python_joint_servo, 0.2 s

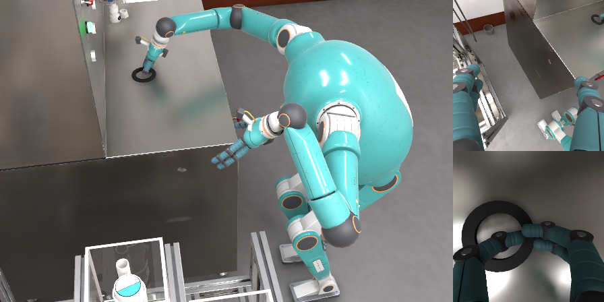R joints 58 78 -18 93 -123 84 -48, 598 -491 5, 37 -25 -89, -35 -93 11, 3, tips 0 -13 130, 12 0 127, -12 14 131. L joints 40 83 46 136 -74 90 -58, 394 261 263, 59 -44 -68, -52 -85 9, 126, tips 0 75 145, 12 -74 147, -12 -74 147. Torso joints 349. Camera 582 1418 1349, -11 -72 -69, -99 16 -1
right.servo_j([1.004, 1.357, -0.314, 1.631, -2.155, 1.471, -0.837])
right.gripper.move(0.003)
right.move_thumb(0.000, -0.013, 0.130)
right.move_index(0.012, 0.000, 0.127)
right.move_middle(-0.012, 0.014, 0.131)
left.servo_j([0.703, 1.457, 0.799, 2.378, -1.284, 1.567, -1.018])
left.gripper.move(0.126)
left.move_thumb(0.000, 0.075, 0.145)
left.move_index(0.012, -0.074, 0.147)
left.move_middle(-0.012, -0.074, 0.147)
torso.move(0.349)

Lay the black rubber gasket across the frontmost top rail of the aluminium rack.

right.servo_j([1.010, 1.364, -0.311, 1.634, -2.147, 1.480, -0.839])
right.gripper.move(0.000)
right.move_thumb(0.000, -0.004, 0.125)
right.move_index(0.012, 0.000, 0.126)
right.move_middle(-0.012, 0.003, 0.126)
left.servo_j([0.703, 1.457, 0.800, 2.378, -1.284, 1.568, -1.018])
